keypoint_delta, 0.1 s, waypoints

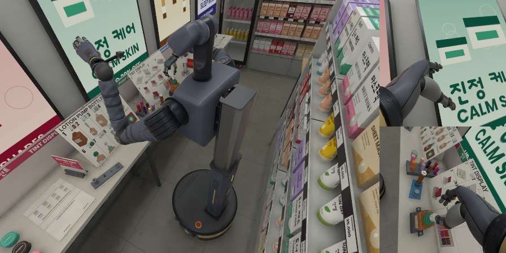R -162 719 1241, 0 100 0, -88 1 -47, 36, tips 15 22 124, 24 72 125, 6 72 125, -10 40 66, -22 39 60. L -485 364 872, -39 41 83, 50 85 -19, 96, tips 15 12 123, 21 -106 124, 4 -106 125, -13 -107 122, -28 -104 102. Base. Camera 1731, -2 72 69, 100 3 0

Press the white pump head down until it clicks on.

R495504499495501494503500498t500500500i501499500m500499500r500500500l500499499 L500500501499500499499500498 B501500500
